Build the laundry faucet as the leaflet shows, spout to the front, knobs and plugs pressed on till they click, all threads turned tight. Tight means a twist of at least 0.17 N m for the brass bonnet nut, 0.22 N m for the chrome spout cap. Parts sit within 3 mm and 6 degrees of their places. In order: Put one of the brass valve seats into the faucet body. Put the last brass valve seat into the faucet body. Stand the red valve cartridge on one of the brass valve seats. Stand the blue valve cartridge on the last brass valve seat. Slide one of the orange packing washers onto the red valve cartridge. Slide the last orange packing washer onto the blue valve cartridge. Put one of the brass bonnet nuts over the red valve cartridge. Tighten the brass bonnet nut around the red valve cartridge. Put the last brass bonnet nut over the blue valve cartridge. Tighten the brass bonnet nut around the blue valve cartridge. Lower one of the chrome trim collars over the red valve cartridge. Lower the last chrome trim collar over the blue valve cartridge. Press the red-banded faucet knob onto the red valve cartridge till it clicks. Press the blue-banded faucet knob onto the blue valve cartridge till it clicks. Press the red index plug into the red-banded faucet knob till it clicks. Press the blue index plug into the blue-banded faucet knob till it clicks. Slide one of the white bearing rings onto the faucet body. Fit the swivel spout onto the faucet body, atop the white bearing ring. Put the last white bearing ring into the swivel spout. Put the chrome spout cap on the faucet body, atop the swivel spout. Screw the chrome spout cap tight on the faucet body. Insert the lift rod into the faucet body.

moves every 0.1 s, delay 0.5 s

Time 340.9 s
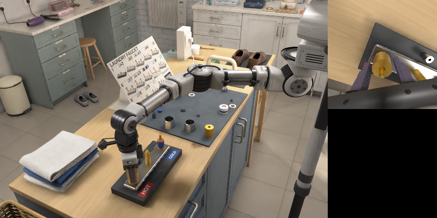C532 R459686445500600500477500597048e524625506

R500500499500447500500
R500500500500446500500
R500500500500446499500
R500500500500447499500
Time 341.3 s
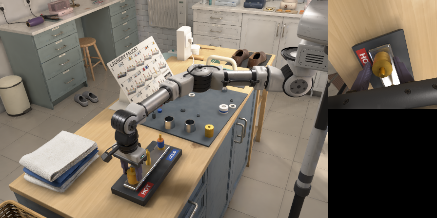C532 R458686445500600500414500551048e524626507

R500500500499447500500
R500500500499447500500
R500500500500447500500
R500500500500446499500
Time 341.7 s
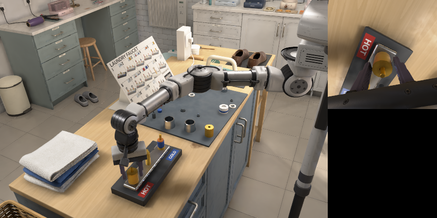C532 R458686445500600500404500472048e524627507

R500500500500446499500
R500500500500448500500
R500500500500465500500
R500500500500486500500
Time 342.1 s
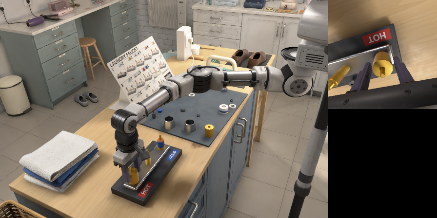C532 R458686445500600500453500412048e524627507

hold
hold
R500500500500501500460
R500500500500500500460
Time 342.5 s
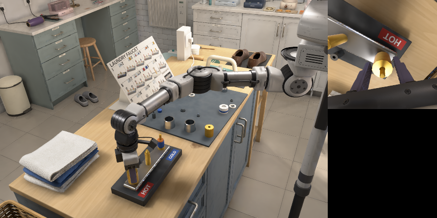C532 R458686445500600500527500404048e524627507

R500500500500500500460
hold
hold
R500500500500500500490
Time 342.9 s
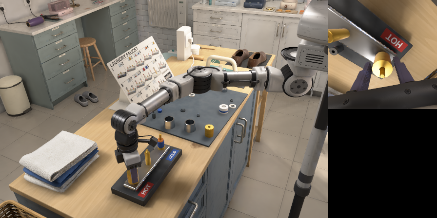C532 R458686445500600500533500406048e524628507

R500500500500502500490
R500500500500518500490
R500500500500538500500
R500500500500548500500
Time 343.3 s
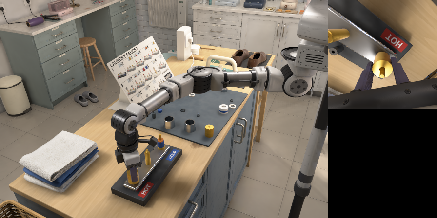C532 R458686445500600500533500406038e524628507

R500500500500551500500
R500500500501552500500
R500500500501552500500
R500500500501552501500
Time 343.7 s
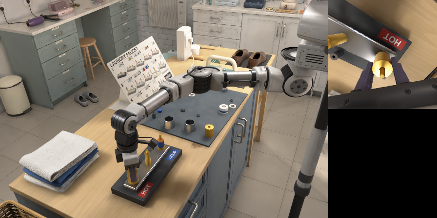C532 R458686445500600500514500401037e524627507

R500500500501552500500
R500500500501551500500
R500500500501551500500e500503499
R500500500501552500500
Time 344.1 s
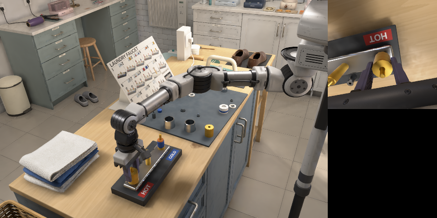C532 R458686445500600500441500419037e524627507

R500500500501552500500
R500500500501552500500
R500500500501552500500
R500500500501551500500
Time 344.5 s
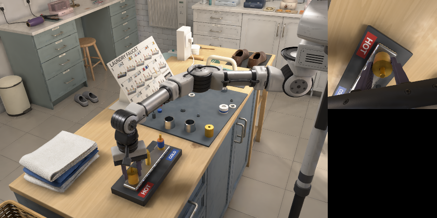C532 R458686445500600499401500483037e524626507

R500500500501551500500
R500500500501552500500
R500500500501552500500
R500500500501546500500
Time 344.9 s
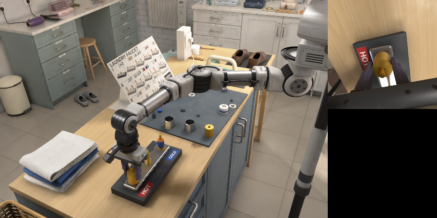C532 R459686445500600499418500558037e524627507

R500500501501539500500
R500500501501531500500
R500500501501526500500
R500500500501521500500
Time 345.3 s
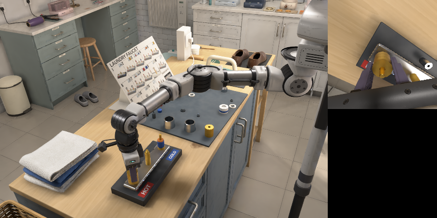C532 R459686445500600499483501598037e524626507

R500500500501518500500
R500500500501516500500
R500500501501515499500
R500500501501512499500
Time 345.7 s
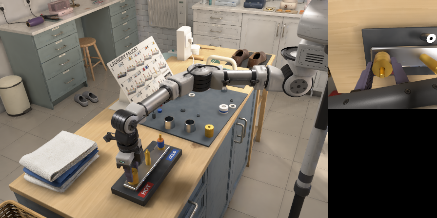C532 R459686445500600499536501593037e524626507

R500500501501508500500
R500500501501506500500
R500500500501505500500
R500500500501505500500
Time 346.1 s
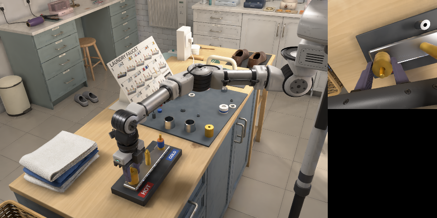C532 R458686445499600499559501581037e524626507

R500500501501505500500
R500500501501504500500
hold
hold
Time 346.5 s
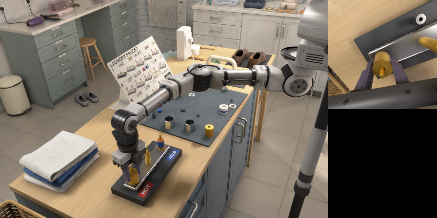C532 R458686445500600499568501574037e524625507

R500500500500500500500
hold
hold
hold
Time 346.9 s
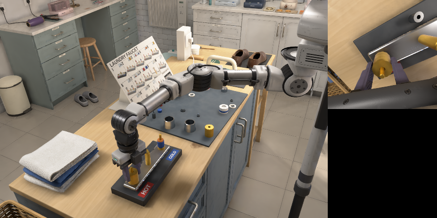C532 R458686445499600499571501571037e524625507

hold
R500500500500500500513
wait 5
R500495500
R500484500
R504471504500496500500
R512460512500489500500
R522459524500480500500
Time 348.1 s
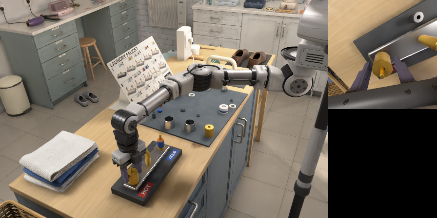C532 R458686445499600499571501571050e524625507

R532469534500470499500
R538482540500464499500
R540491542500462499500
R541497542500462499500
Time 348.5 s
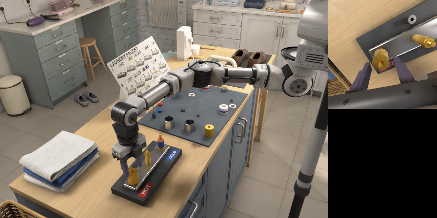C532 R460677446499600499567501574050e524622508

R541501542500462499500
R541504542500462499500
R541507542500462499500e526512548
R541510542500462499500e529516547
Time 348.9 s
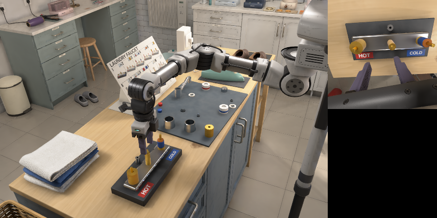C532 R475665461499600500528501596050e529614528

R540511542500462499500
R540513542500462499500
R541515542500461499500
R541518542500461499500
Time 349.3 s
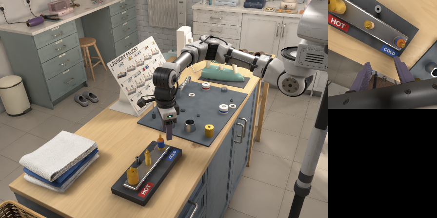C532 R493666478499600500472500596050e539614551

R540520541500462499500
R539523540500464499500e551524532
R536525536500467499500
R529524529500473500500
